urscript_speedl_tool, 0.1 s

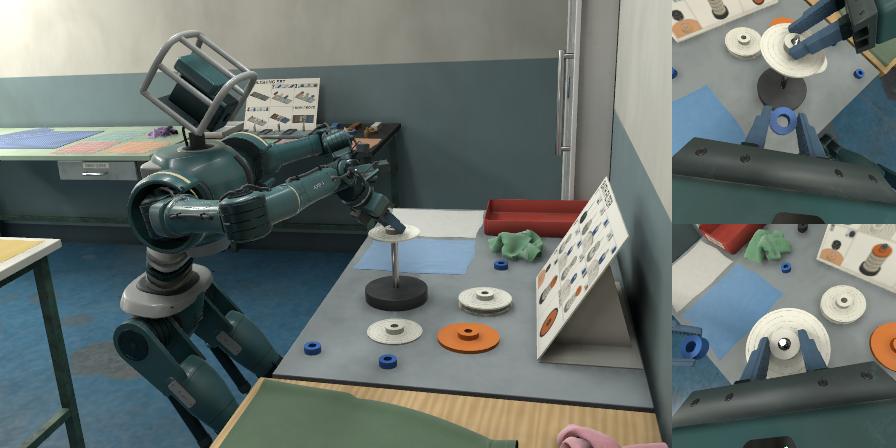R 100 526 1581, 58 71 40, 56 0 -83, 39. L 43 525 1709, 29 71 -64, -91 0 -41, 35. Base. Camera 712, -2 31 95, 100 6 0

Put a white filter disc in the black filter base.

speedl(in_tool([-0.035, 0.001, 0.038, 0.00, 0.00, 0.00]), a=5) # right
rq_move(173) # right
speedl(in_tool([0.000, 0.000, 0.000, 0.00, 0.00, 0.00]), a=5) # left
rq_move(183) # left
set_base([0.000, 0.000, 0.00])
